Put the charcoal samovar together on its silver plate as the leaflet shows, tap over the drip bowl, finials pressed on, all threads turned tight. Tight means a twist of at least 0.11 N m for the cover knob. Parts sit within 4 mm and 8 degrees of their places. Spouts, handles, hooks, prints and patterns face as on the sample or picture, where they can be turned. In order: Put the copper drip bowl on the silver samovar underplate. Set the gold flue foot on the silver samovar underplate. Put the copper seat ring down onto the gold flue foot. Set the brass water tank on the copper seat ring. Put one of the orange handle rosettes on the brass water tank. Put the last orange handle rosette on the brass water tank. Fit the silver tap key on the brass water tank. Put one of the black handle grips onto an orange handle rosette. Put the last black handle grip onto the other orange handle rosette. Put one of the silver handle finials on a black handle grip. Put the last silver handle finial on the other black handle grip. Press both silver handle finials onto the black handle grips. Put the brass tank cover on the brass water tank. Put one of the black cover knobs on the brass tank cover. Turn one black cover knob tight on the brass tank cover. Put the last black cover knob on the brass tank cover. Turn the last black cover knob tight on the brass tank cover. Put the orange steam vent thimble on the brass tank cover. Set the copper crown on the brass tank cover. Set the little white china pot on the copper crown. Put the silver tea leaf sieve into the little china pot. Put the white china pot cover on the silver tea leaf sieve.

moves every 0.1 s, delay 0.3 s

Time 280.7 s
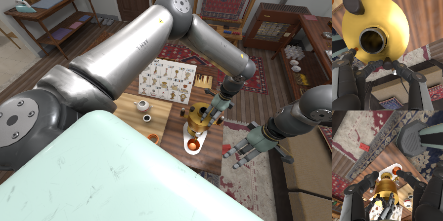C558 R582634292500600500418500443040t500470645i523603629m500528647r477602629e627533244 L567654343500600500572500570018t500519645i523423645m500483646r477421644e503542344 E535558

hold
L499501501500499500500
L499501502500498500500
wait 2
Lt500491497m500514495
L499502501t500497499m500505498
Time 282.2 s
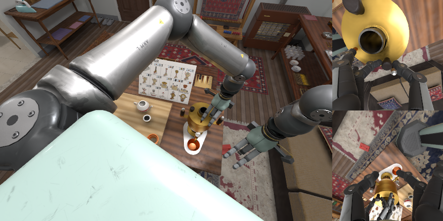C558 R582634292500600500418500443040t500470645i523603629m500528647r477602629e627533244 L567654344500600500570500571023t500520645i523423645m500479646r477421644e503542344 E535558

L473473498500493500500i500484490m500494500r500486490
L461483498500490500500i500490493r500490493
L451499498500488500500i500493494e460490516
L444512497499486500500r500496497e457497516
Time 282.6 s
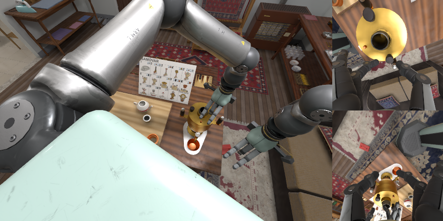C558 R582634292500600500418500443040t500470645i523603629m500528647r477602629e627533244 L563642343500600500567500574041t500530645i523407637m500471646r477407636e498535346 E535558

L441519496499484500500
L442519496500484500500
L442519496500485501500i500498498
L442519496499485500500e448517508
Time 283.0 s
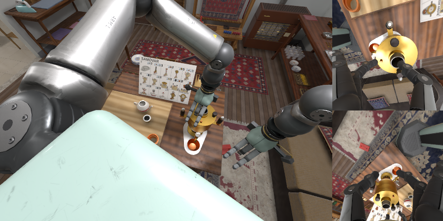C558 R582634292500600500418500443040t500470645i523603629m500528647r477602629e627533244 L541643343500600500551500586045t500533645i523401632m500469646r477398629e481532354 E535558

L442520497499485500500i500495496e441524506
L442520497500485500500e440524501
L442520497500484500500i500494494e439522495
L444519497500485500500i500497497e440522489
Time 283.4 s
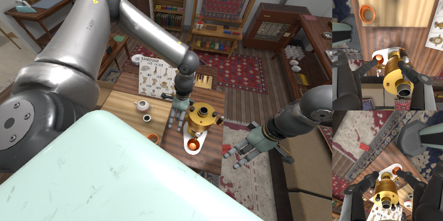C558 R582634292500600500418500443040t500470645i523603629m500528647r477602629e627533244 L516651341500600500529500596046t500533645i523403634m500469646r477397629e458538359 E535558

L444519497500485500500i500497497
L443519496500485500500e438515476
L444519496500485500500e441512471
L442520497500484500500e442510464
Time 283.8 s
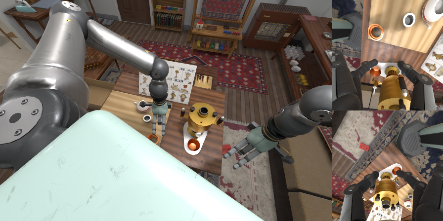C558 R583634292500600500418500443040t500470645i523603629m500528647r477602629e628533244 L491659340500600500506500600046t500533645i523400632m500469646r477397629e432550357 E535558

L442520497500484500500e443507459
L443520498500485500500
L443520498500485500500
L443520498500485500500
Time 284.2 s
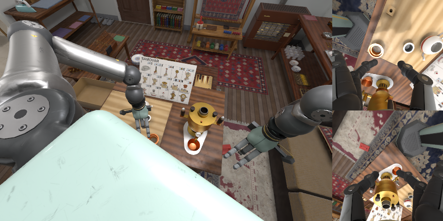C558 R583634292500600500418500443040t500470645i523603629m500528647r477602629e628533244 L466667339500600500482500598046t500533645i523399631m500469646r477397629e406557344 E535558

L445522498500485499500
L446526498500485499500e477491467
L453534499500487500500e491493487
L461543500500490501500e502499504
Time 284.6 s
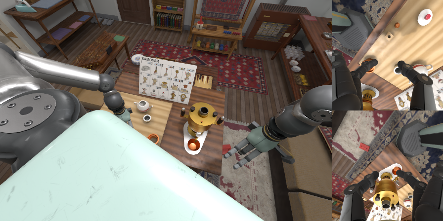C558 R583634292500600500418500443040t500470645i523603629m500528647r477602629e628533244 L440675338500600500460500592046t500533645i523399631m500469646r477397629e387557326 E535558

L477543501501494500500
L487539501501497500500
L494528500500499500500
L497519500
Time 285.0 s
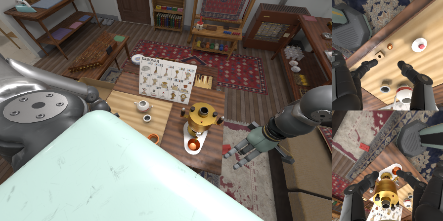C558 R583634292500600500418500443040t500470645i523603629m500528647r477602629e629534244 L422691337500600500444500583046t500533645i523399631m500469646r477397629e383556321 E535558

L499509500
hold
hold
hold
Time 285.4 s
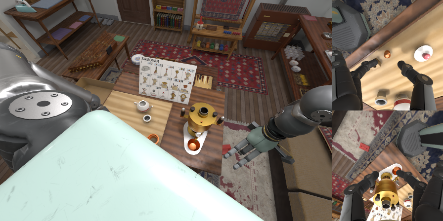C558 R583634292500600500418500443040t500470645i523603629m500528647r477602629e628534244 L419701337500600500443500582046t500533645i523399631m500469646r477397629e389562328 E535558

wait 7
L500504501
hold
hold
hold
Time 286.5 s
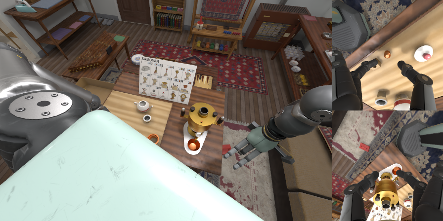C558 R583634292500600500418500443040t500470645i523603629m500528647r477602629e628534244 L420701337500600500443500582046t500533645i523399631m500469646r477397629e389562328 E535558

L499507500t500497500i500498498m500503500
L500514499t500495500m500504500
L500522499m500504500
L499526499t500495500m500504500e508512506
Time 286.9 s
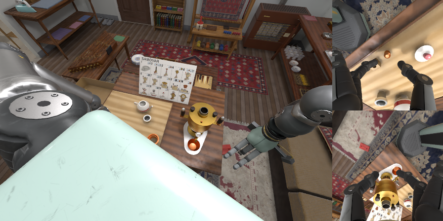C558 R583634292500600500418500443040t500470645i523603629m500528647r477602629e628534244 L420702337500600500443500582046t500533645i523399631m500469646r477397629e389562329 E535558

L499522499t500495500m500504500e504512501
L499513500t500495500m500504500
L500507500t500495500m500504500
Lt500495500m500504500
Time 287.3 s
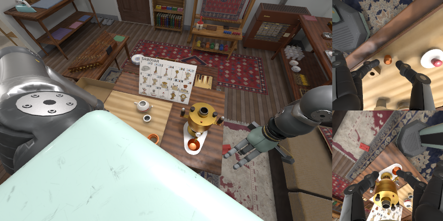C558 R583634292500600500418500443040t500470645i523603629m500528647r477602629e628534244 L420711336500600500443500582036t500528645i523400632m500474646r477397629e394568333 E535558

L499502500t500495500m500504500
Lt500495500m500504500
Lt500495500m500504500
Lt500495500m500504500
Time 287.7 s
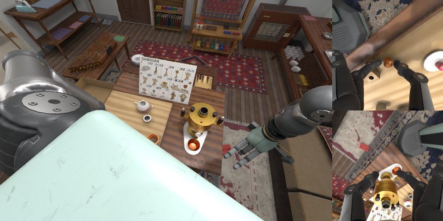C558 R583634292500600500418500443040t500470645i523603629m500528647r477602629e628534244 L420713336500600500443500582025t500522645i523400632m500479646r477397629e395571333 E535558

Lt500495500m500504500
Lt500498499m500503499
Lt500495498i500500499m500509497r500503502
Lt500492496i500503503m500515494r500506505
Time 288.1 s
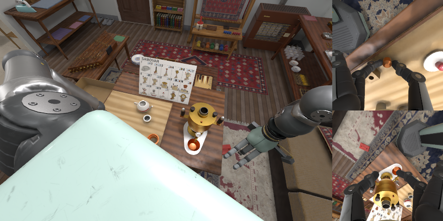C558 R583634292500600500418500443040t500470645i523603629m500528647r477602629e628534244 L420713336500600500443500582018t500518645i523400632m500482647r477397629e395571333 E535558

Li500506505r500506505
Lt500491497i500506504m500514495r500506505
Li500506504r500506505
L499501500i500505503r500507505
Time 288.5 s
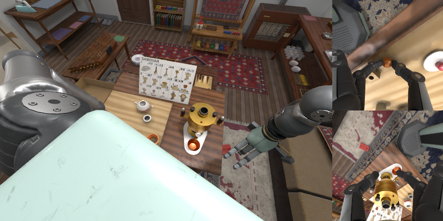C558 R583634292500600500418500443040t500470645i523603629m500528647r477602629e628534244 L420713336500600500443500582015t500517645i523403634m500483646r477401632e395571333 E535558

L499496500i500507504r500507505
L500489501
L504478501500499500500i500507504r500504502
L511467499500498500500i500506503r500501501
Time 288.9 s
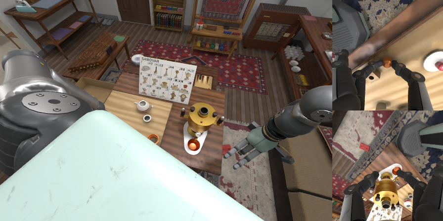C558 R583634292500600500418500443040t500470645i523603629m500528647r477602629e628534244 L420713336500600500443500582015t500516645i523410639m500483646r477409638e395571333 E535558

L525463499500496500500r500501501
L538467499500494500500i500504502r500503501
L549471499499492500500i500503501r500500499
L555475499499491500500
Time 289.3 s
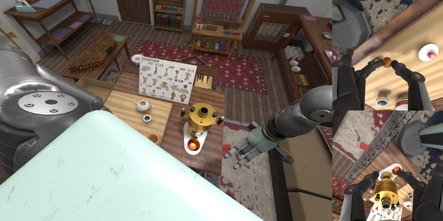C558 R583634292500600500418500443040t500470645i523603629m500528647r477602629e628534244 L424701336500600500441499581015t500516645i523418644m500483646r477412641e390564329 E535558

R500501501 L556477499500491500500
L556476499500491501500
L556476499499491501500e534507529
L556477499499491500500e540505530
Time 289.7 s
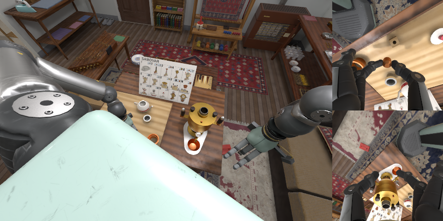C558 R583634292500600500418500443040t500470645i523603629m500528647r477602629e628534244 L446688336500600501432500573015t500516645i523422645m500483646r477417644e392563331 E535558

L555477499500491500500e543503529
L556476499500491500500
L557476499499491500500
L556477499499491501500
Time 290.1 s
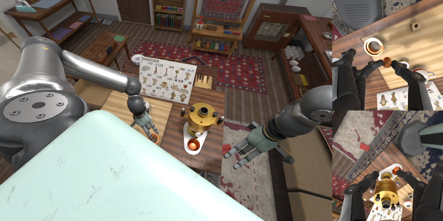C558 R583634292500600500418500443040t500470645i523603629m500528647r477602629e628534244 L471676335500600501423500563015t500516645i523422645m500483646r477417644e406567343 E535558

L556476498500491501500e564481523
L556476498500490500500e567467519
L556475499500490500500e566462512
L556475499500491500500e561468505
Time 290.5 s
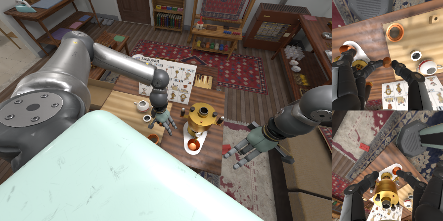C558 R583634292500600500418500443040t500470645i523603629m500528647r477602629e628534244 L497665334500600500415500552015t500516645i523422645m500483646r477417644e429568354 E535558

L555476499500491500500e556470499
L555476499500491499500e554470494
L550478499500492499500e547469491
L543482499500493500500e541477489
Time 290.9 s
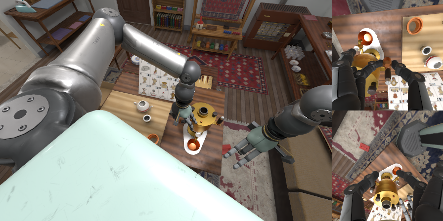C558 R583634292500600500418500443040t500470645i523603629m500528647r477602629e627533244 L522654334499600500408499540015t500516645i523422645m500483646r477417644e457555360 E535558

L533491499500495500500e530490491
L524501499500496499500e523497492
L511509500
L503511501
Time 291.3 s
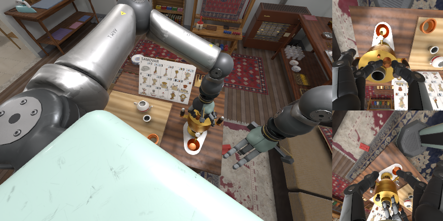C558 R582634292500600500418500443040t500470645i523603629m500528647r477602629e627534244 L544645334499600500404499529015t500516645i523422645m500483646r477417644e478545356 E535558

L499508500
hold
L499501500
hold
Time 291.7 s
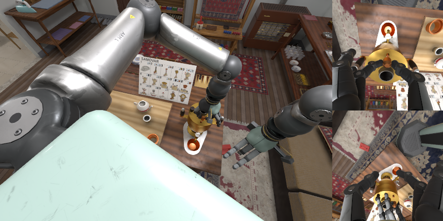C558 R582634292500600500418500443040t500470645i523603629m500528647r477602629e627534244 L549648334500600500403500526015t500516645i523422645m500483646r477417644e485546354 E535558

hold
hold
hold
hold
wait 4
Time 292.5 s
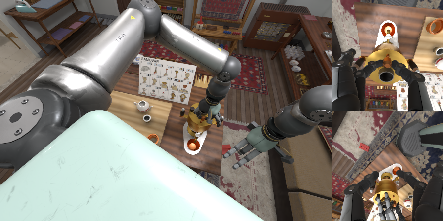C558 R582634292500600500418500443040t500470645i523603629m500528647r477602629e627534244 L549649334500600500403500526015t500516645i523422645m500483646r477417644e485547354 E535558

hold
L498500499
L498499499
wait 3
L498509501
L498516501
L498517500
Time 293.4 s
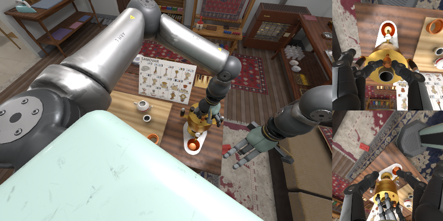C558 R582634292500600500418500443040t500470645i523603629m500528647r477602629e627534244 L549648333500600500403500526015t500516645i523422645m500483646r477417644e485547354 E535558

L498514500
L498513500
L498510500
L498506500
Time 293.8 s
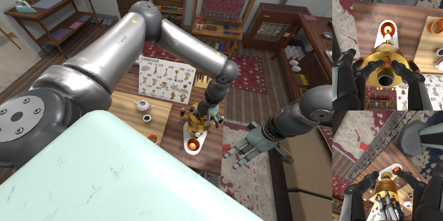C558 R582634292500600500418500443040t500470645i523603629m500528647r477602629e627534244 L548653334500600500403500526015t500516645i523422645m500483646r477417644e485550354 E535558

L499502500
hold
hold
L499501500t500495499m500507498r500497498
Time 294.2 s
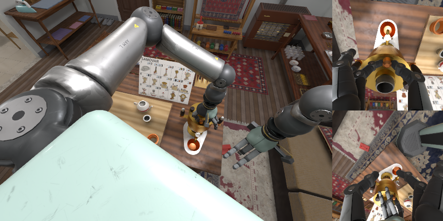C558 R582634292500600500418500443040t500470645i523603629m500528647r477602629e627534244 L548657334500600500403500526015t500516645i523422645m500483646r477417644e485553354 E535558

L499502500t500499500m500501500r500499500
Lt500501500m500499500
hold
Lt500501499m500500499
L498499500t500502500i500498499m500499500
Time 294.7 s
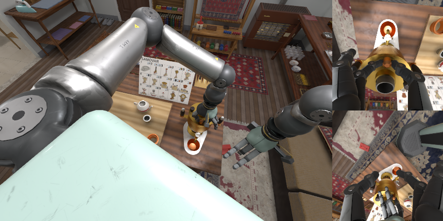C558 R582634292500600500418500443040t500470645i523603629m500528647r477602629e627534244 L548657334500600500403500526016t500517645i523422645m500483647r477418644e486553354 E535558

L498493500t500507500i500493497m500495500r500495497
L496486499t500510500i500487493m500491500r500489493
L489480498500503500500t500512500i500486492m500489500r500491494
L480479497500506500500t500512500i500487491m500488500r500489492
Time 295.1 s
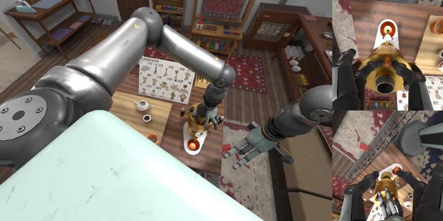C558 R582634292500600500418500443040t500470645i523603629m500528647r477602629e627534244 L548657334500600500403500526020t500519645i523422645m500481646r477416643e485553354 E535558

L467489496500510500500t500512500i500488491m500488500r500494495e476483506
L455503495499514500500t500512500i500491493m500488500e468491507
L447512494499517500500t500513500m500488500r500496497e461497508
L444517494500518500500t500513500m500488500
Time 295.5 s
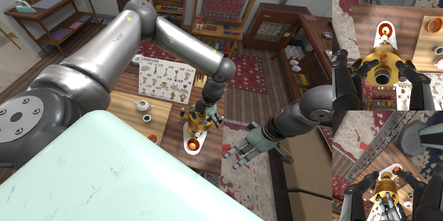C558 R582634292500600500418500443040t500470645i523603629m500528647r477602629e627534244 L544649333500600501405500530042t500530645i523407637m500470646r477407637e480548356 E535558

L440519493500518500500t500513500i500499499m500489500r500494495
L442519492499518500500t500513500m500489500
L442520493500519500500t500512500m500489500r500496496
L445522493500518500500t500511500m500491500
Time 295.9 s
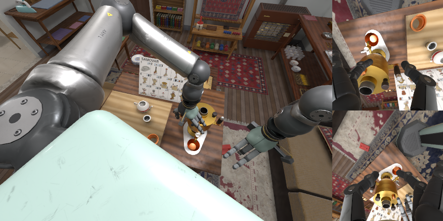C558 R582635292500600500418500443040t500470645i523603629m500528647r477602629e627534244 L522653331500600501415500553070t500544645i523398630m500456647r477404635e464548359 E535558

L447530493500516500500e447522491
L453539495500515500500e447532487
L463547497500512500500
L472552498500509500500e476527488
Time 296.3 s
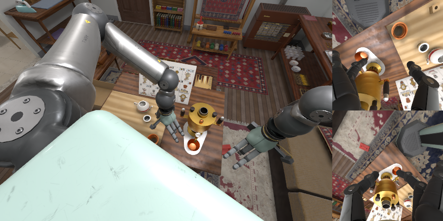C558 R583635292500600500418500443040t500470645i523603629m500528647r477602629e628534244 L498661328500600500433500574097t500557645i523398629m500443647r477402633e442553359 E535558

L482549498500506500500e486526490
L491542499r500496496
L497530501500501499500
L498518501
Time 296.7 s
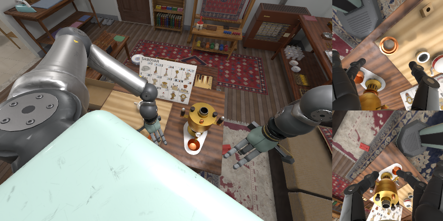C558 R583634292500600500418500443040t500470645i523603629m500528647r477602629e628534244 L481681326499600500448500585102t500561645i523398629m500441647r477403634e426567353 E535558

L498509500
Lr500496497
hold
hold
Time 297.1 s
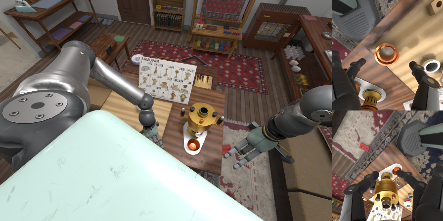C558 R583634292500600500418500443040t500470645i523603629m500528647r477602629e628534244 L479694326500600500450500587103t500561645i523398629m500441647r477403634e425575351 E535558

Lr500496496
hold
Lr500496497
Lr500498498
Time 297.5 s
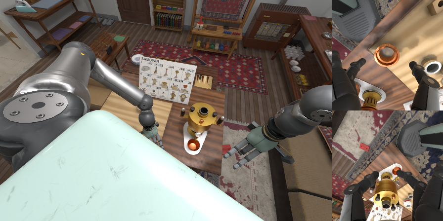C558 R583634292500600500418500443040t500470645i523603629m500528647r477602629e628534244 L479694326500600500450500587103t500561645i523398629m500441647r477400632e425575351 E535558

Lr500497497
hold
hold
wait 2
L499502500
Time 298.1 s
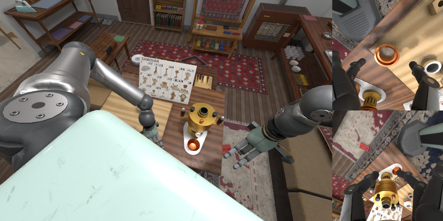C558 R583634292500600500418500443040t500470645i523603629m500528647r477602629e628534244 L479694326500600500450500587103t500561645i523398629m500441647r477398629e425575351 E535558

hold
L499502500
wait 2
L500507500t500499500m500501500
L501514499t500495500m500505500
L501521498t500492500m500508500
L501524498t500489500m500510500
L501520499m500511500
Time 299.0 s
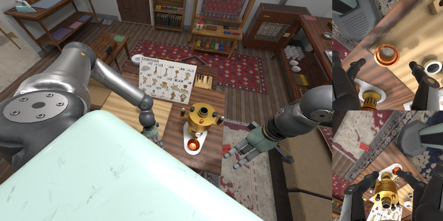C558 R583634292500600500418500443040t500470645i523603629m500528647r477602629e628534244 L479696326500600500450500587103t500561645i523398629m500441647r477398629e426576351 E535558

L500514499t500493500m500511500
L499508500t500495500m500511500
Lt500494500m500505500
Lt500504500m500501500
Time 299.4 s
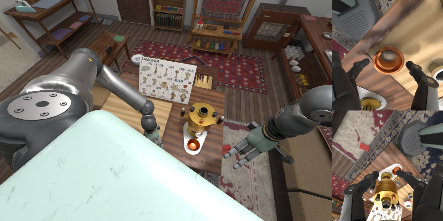C558 R583634292500600500418500443040t500470645i523603629m500528647r477602629e628534244 L480704325500600500450500586083t500552645i523398629m500451647r477398629e430581351 E535558

Lt500499500i500502502m500507499r500502502
Lt500495500i500506505m500514498r500506505
Lt500491500m500517498
L499500500t500491500i500506505r500506505
L499496500t500486499i500506505m500518497r500506505
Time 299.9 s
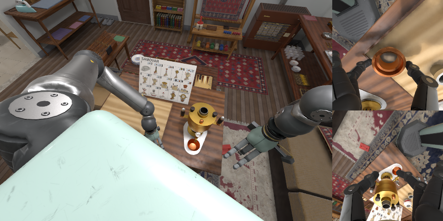C558 R583634292500600500418500443040t500470645i523603629m500528647r477602629e628534244 L480706325500600500450500587075t500551646i523398630m500458647r477398629e430582351 E535558

L499489500i500507505r500507505
L499477500i500507505r500507505e493482504
L501464500i500505504m500519497r500507504e491475505
L506453501i500505503r500507504e492472505
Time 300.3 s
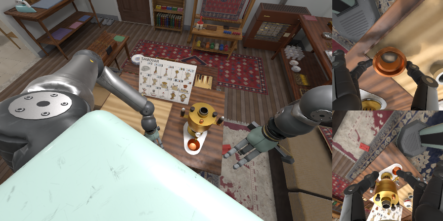C558 R583634292500600500418500443040t500470645i523603629m500528647r477602629e628534244 L480705325500600500450500587072t500550645i523405635m500461646r477405635e430582351 E535558

L511445503i500502501r500506503e497469506
L518444505i500499499r500506503
L524445507
L530451509r500505502
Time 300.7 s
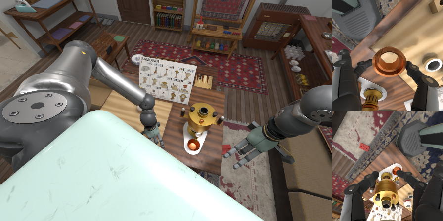C558 R583634292500600500418500443040t500470645i523603629m500528647r477602629e628534244 L481690326500600500450500587071t500549645i523412641m500460646r477414641e427573352 E535558

L536455511500500501500
L542459512e540471511
Re501496497 L546463513e546462509
L548467515e548463504
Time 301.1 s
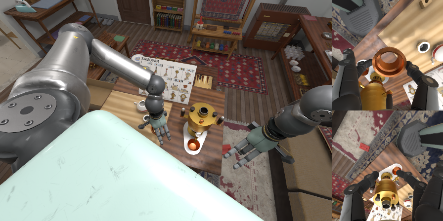C558 R583634292500600500418500443040t500470645i523603629m500528647r477602629e628534244 L492665329501600500450500586071t500549645i523416643m500460646r477420644e431562356 E535558

L552469516e549461500
L550473514e546466496
L551471515e543466493
L548472514e542467489
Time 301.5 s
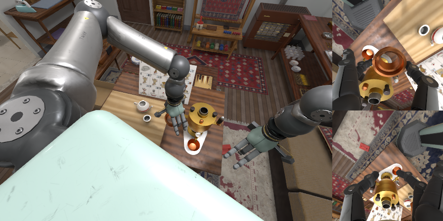C558 R583634292500600500418500443040t500470645i523603629m500528647r477602629e628534244 L513648335500600500450500586071t500549645i523416643m500460646r477422645e450549360 E535558

L547473514e541473487
L542480513501501499500
L535491511
L525506508
